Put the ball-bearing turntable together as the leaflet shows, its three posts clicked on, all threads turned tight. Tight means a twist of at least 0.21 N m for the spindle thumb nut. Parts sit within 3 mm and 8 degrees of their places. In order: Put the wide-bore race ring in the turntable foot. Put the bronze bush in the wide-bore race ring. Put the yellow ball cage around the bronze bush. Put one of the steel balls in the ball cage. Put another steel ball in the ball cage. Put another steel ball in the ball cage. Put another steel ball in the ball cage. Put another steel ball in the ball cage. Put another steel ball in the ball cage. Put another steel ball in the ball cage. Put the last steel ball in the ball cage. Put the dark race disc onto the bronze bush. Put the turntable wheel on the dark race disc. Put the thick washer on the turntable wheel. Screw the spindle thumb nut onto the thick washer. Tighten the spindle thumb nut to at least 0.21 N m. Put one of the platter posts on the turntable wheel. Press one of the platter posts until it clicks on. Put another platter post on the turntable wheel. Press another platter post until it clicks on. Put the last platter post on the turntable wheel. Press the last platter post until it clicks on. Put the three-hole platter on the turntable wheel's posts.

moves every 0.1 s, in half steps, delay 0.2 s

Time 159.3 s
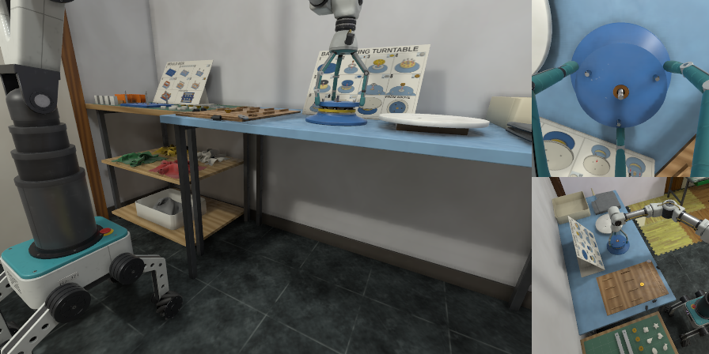C519 R561508465500600500418500557145t500421699i568540699m432539700e488432406

R496494499
R496484499
R496472499
R496456499
R496448499
R496448499
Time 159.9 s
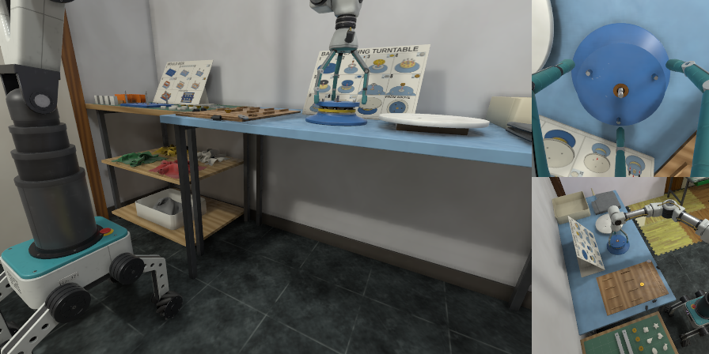C519 R561506465500600500418500557151t500418699i571541699m429541700e488432406

R496456499
R496470499
hold
hold
hold
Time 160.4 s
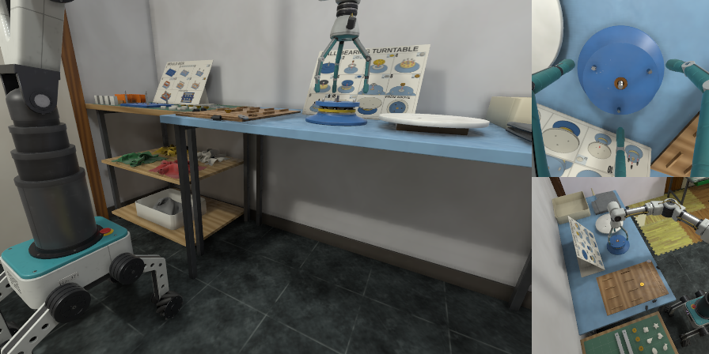C519 R561499465500600500418500557151t500418699i571541699m429541700e488429406

hold
R462496496501500502500t500507500i494496500m504497500
R425496492503500503500t500512500i490494500m509495500e494502441
R380496488504500505500t500513500i489493500m510494500e483506403
R350496484506500507500t500513500i489493500m510494500
R329498483507500509500t500513500i489493500m510494500
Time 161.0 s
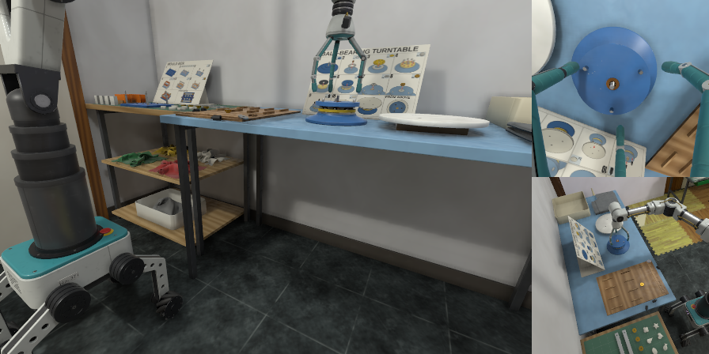C519 R555498464500600500418500557134t500427699i563537699m436537700e488430402

R321500484507500510500t500513500i489494500m510494500
R319500482507500510500t500513500i489494500m510494500
R319506484507500510500t500513500i489494500m510494500
R321516484507500510500t500512500i489494500m510494500
R327530484505500511500t500512500i489494500m510494500
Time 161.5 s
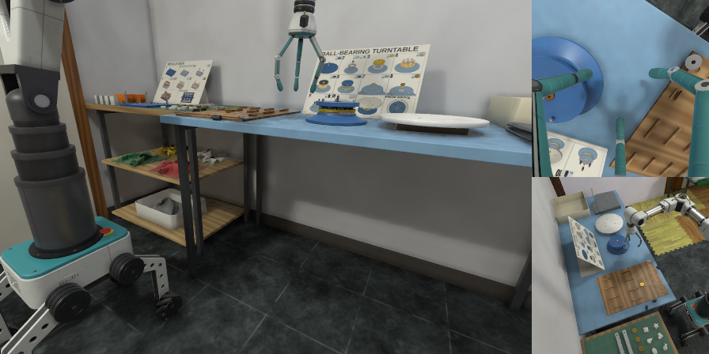C519 R523498461496600505418494557094t500448699i546527699m452528700e482433379

R346542485505500511500t500512500i490494500m511494500
R368550489505500509500t500512500i490494500m511494500
R400548491t500505500i491495500m511494500
R428538493504498505500t500504500i496498500m505497500e485512475
R455524496i497498500m505497500e489510484
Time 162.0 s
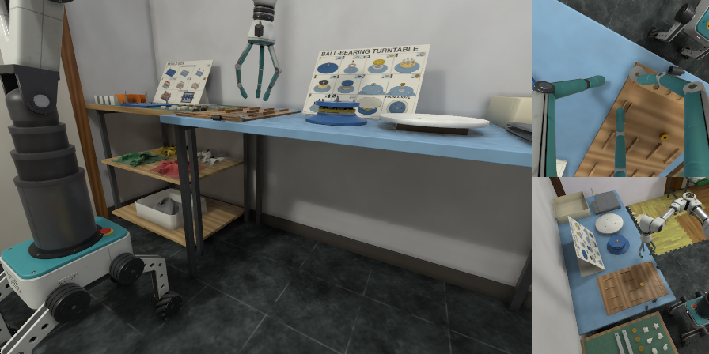C519 R493505459491599508419488557056t500468699i530517699m468518700e475436365

R477512498501500504500t500505499i496497499m505497498e493508491
Rt500501500i499499500m502499500
hold
Rt500498501i501501501
hold
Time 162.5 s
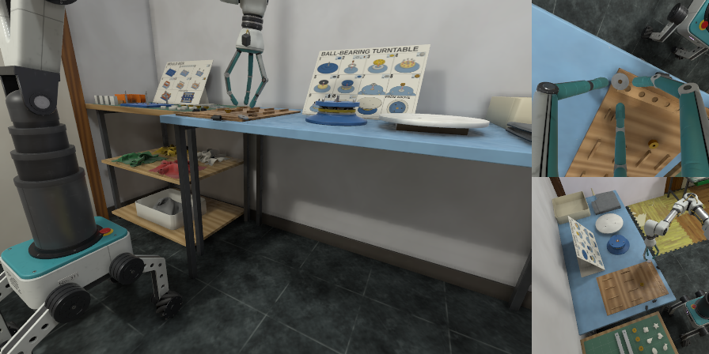C519 R485510458488599509419485557044t500472699i525514699m475514699e473438362

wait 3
R500498500
hold
hold
R498498499
hold
hold
R499512498505500509500
R501528498509500518500
R501538498510500520500
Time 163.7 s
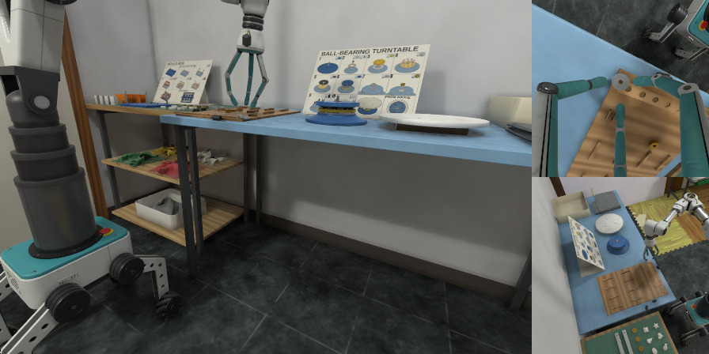C519 R486510458488599509419485557047t500470700i526515700m474515700e473438362

R498538501
R495532504
R493526504
R494518502
R494508502500500500500
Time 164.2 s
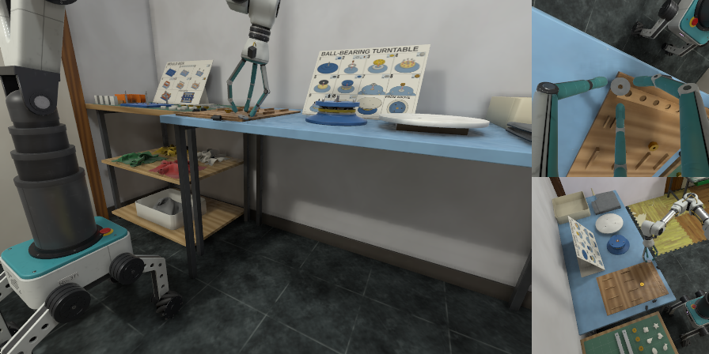C519 R485516458479597513421475555047t500470700i526515700m474515700e472438361

hold
R496498501
hold
hold
Rt500505500i495497500m505497500
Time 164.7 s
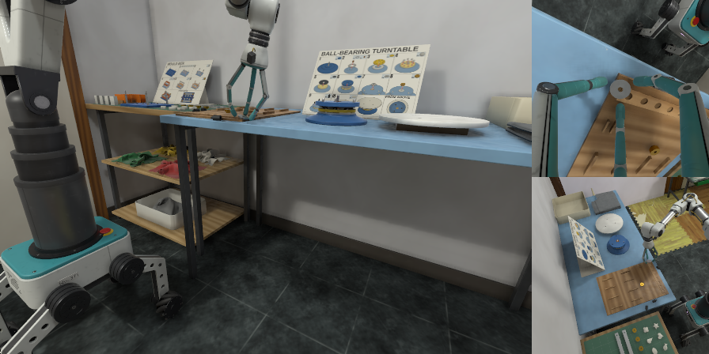C519 R485519459478597513421475555047t500470700i526515700m474515700e473438362

hold
Rt500505500i495497500m505497500
Rt500505500i495497500m505497500
Rt500505500i495497500m505497500
Rt500505500i495497500m505497500
Rt500505500i495497500m505497500
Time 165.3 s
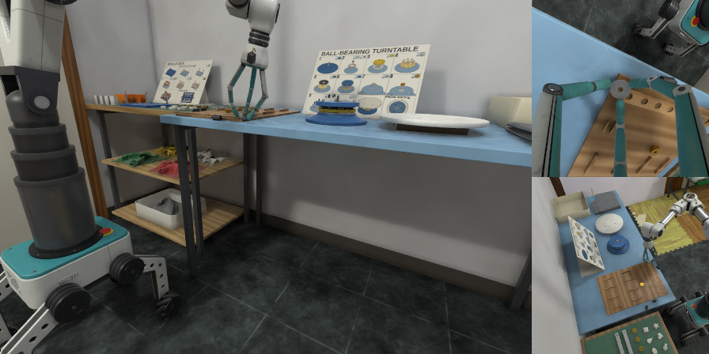C519 R485519459478597513421475555030t500478700i518511700m481511700e473438362

Rt500504498i495497498m505497498
R498498499t500507497i491495496m509495496
hold
Rt500506499i490494497m510495497
Rt500507499i489494497m511494497
R498496499t500508498i487493496m513493496
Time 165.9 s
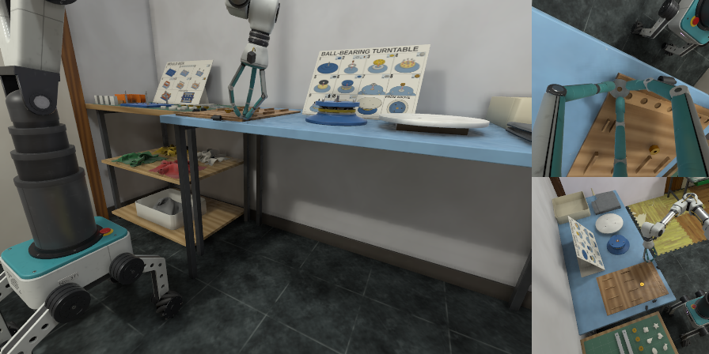C519 R485519459478597513421475555020t500484698i514508699m485508699e473438362

R499490498t500509497i486492495m514492495
R503474497t500510496i485491494m516491494
R511454495
R528434496499500498500
R549418499496500495500
R580412505493500491500
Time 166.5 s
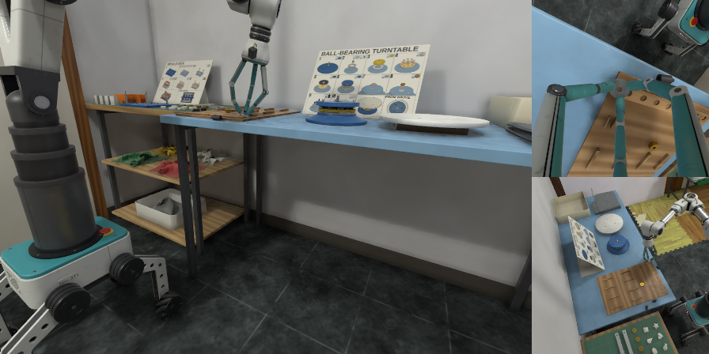C519 R486515458478597513421475555020t500484698i514509699m485508699e473438361

R611416511493500490500
R637434514492500488500
R654454515492500486500e544480577
R664472514489500484500e545476587
R668484515489500484500e543472596
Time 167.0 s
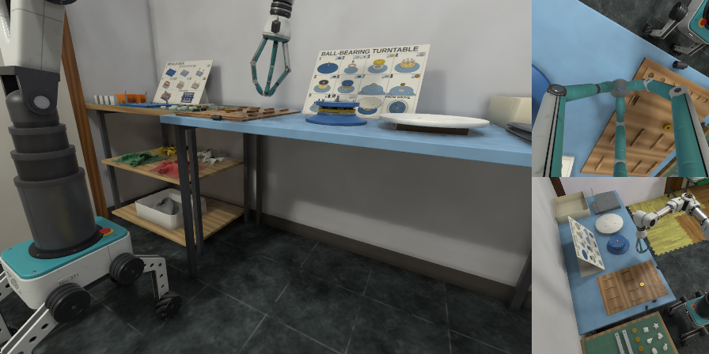C519 R506500460484598510420481556020t500484698i514509699m485508699e477436368

R668492515491500482500e539476601
R668496515491500482500e537476610
R658496514491500484500
R641496513492500486500
R617496511494500487500
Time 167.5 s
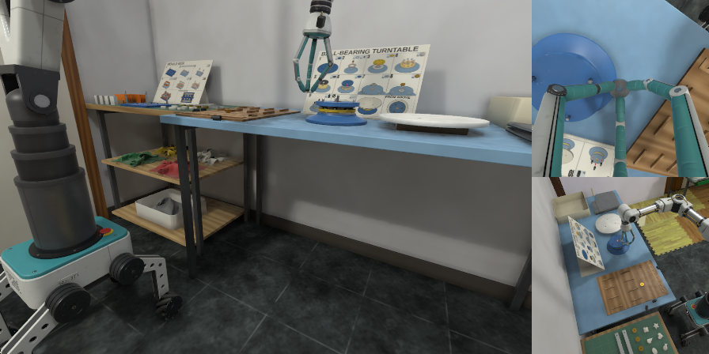C519 R539498463492600504418492557020t500484698i514509699m485508699e484431386

R589496506495500489500
R559496504497500490500
R532496502
hold
hold
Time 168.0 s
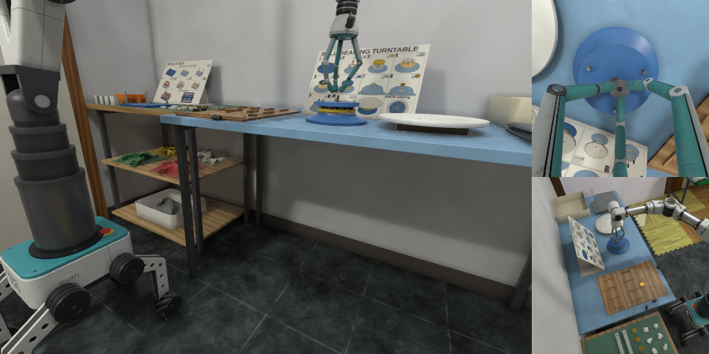C519 R560498464498600500418498557020t500484698i514509699m485508699e488429405

hold
R496498499499500498500
hold
hold
hold
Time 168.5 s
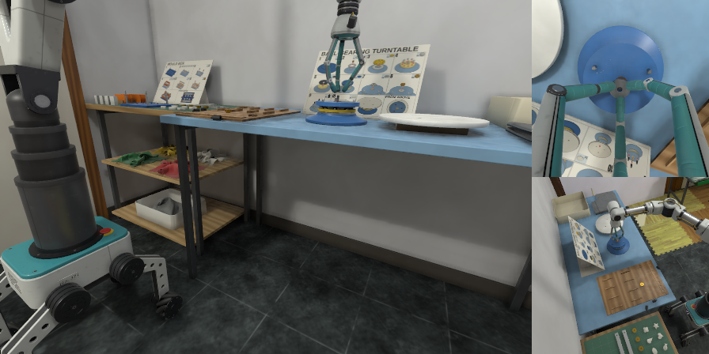C519 R561498465500600500418500557020t500484698i514509699m485508699e488429406

R496498499
R496502499
R494506500
R494506500
R496504499
R496502499
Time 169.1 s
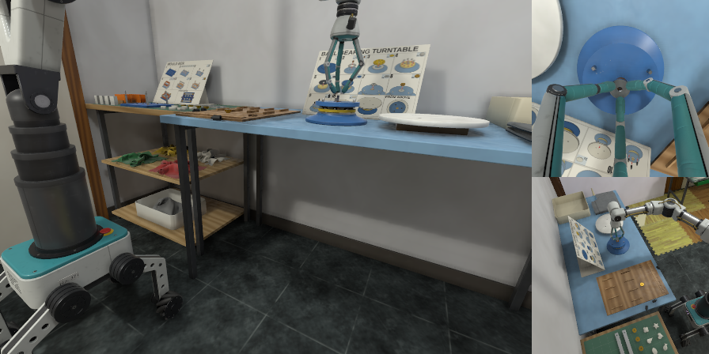C519 R561499465500600500418500557020t500484698i514509699m485508699e488429405

R496502499
R496504501
R496506499
R496508499
R496510499
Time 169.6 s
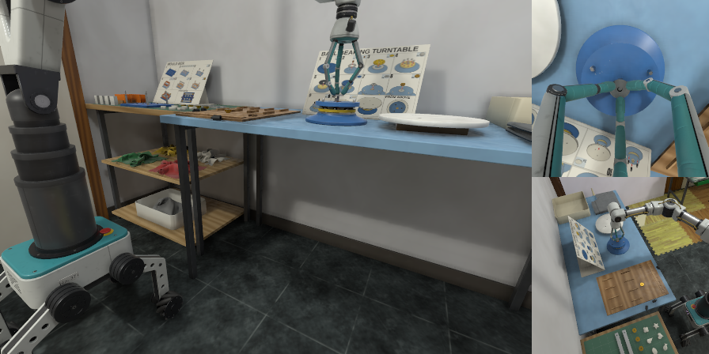C519 R561501465500600500418500557020t500484698i514509699m485508699e488429405

R496510499
R496512499
R496512499
R498510499
hold
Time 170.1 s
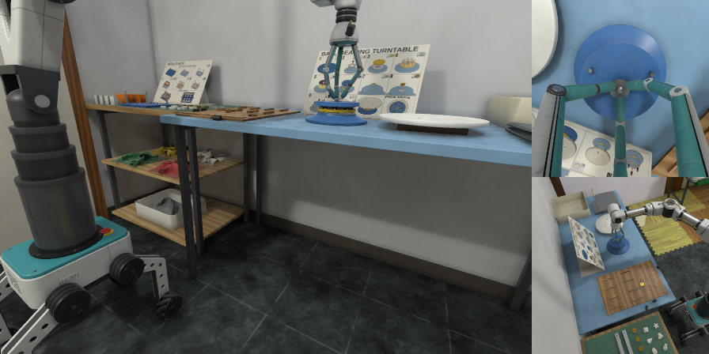C519 R561503465500600500418500557020t500484698i514509699m485508699e488430405

hold
R496498499
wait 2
Rt500510497m515491494
Rt500505498i491494496m510495496
Rt500495500i502501499m499501499
Rt500488501i510505500m491505500
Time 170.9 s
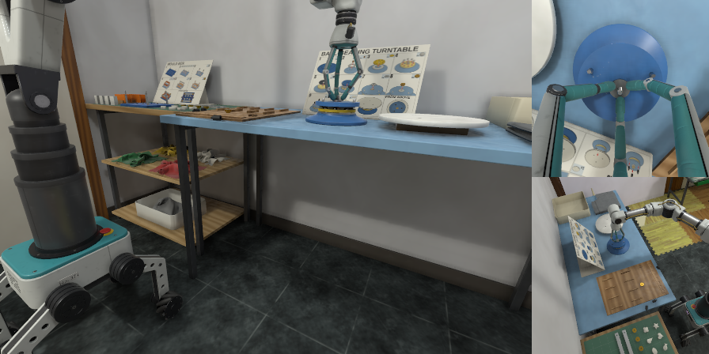C519 R561504465500600500418500557020t500484698i514508699m485508699e488431405

Rt500487502i511507501m489507501
hold
Rt500498501i503502501m497502501
hold
R496494499
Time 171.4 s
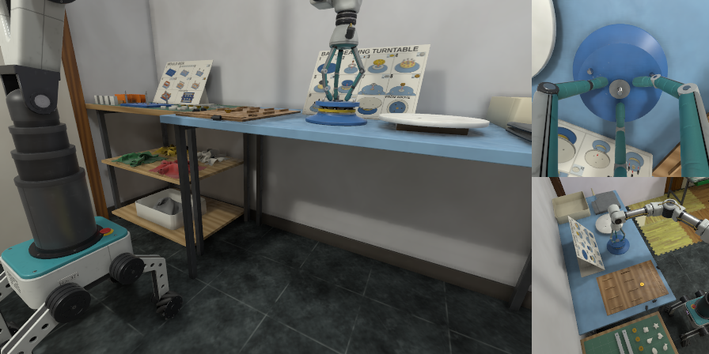C519 R561505465500600500418500557045t500471700i525515700m475514700e488431405

R496482499
R496470499
R496462499
R496460499
R496470499
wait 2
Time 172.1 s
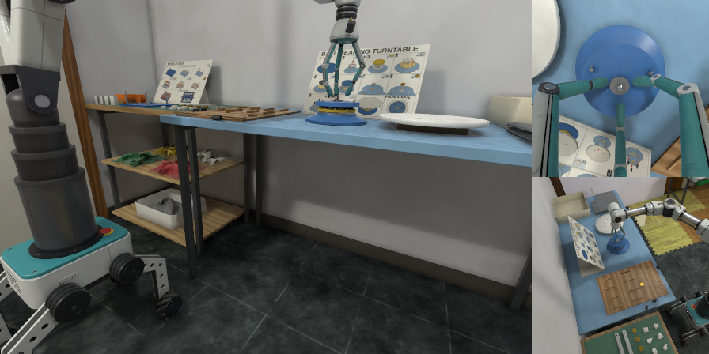C519 R561500464500600500418500557045t500471700i525515700m475514700e488430405

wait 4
R496496499
hold
hold
R464496514t500503499i497498499m503498499e500496494
R429496530t500508498i491495498m509495498e497496476
R385496551t500502499i497498499m503498499
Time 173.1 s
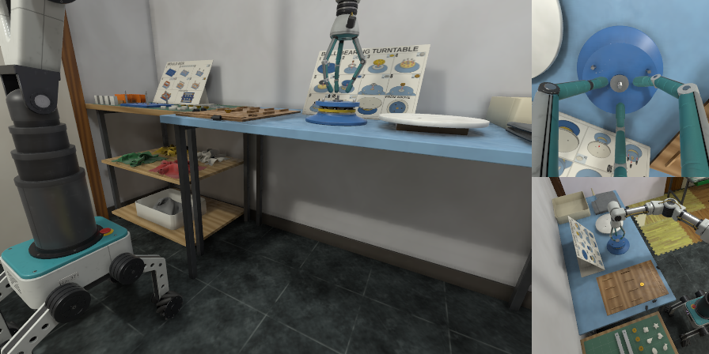C519 R561498465500600500418500557045t500472700i525514700m475514700e488429405

R358496565t500505499i493496498m507496498
R340496574t500497501i504502501m496502501
R333498578
R330498576e499496498
R330496576
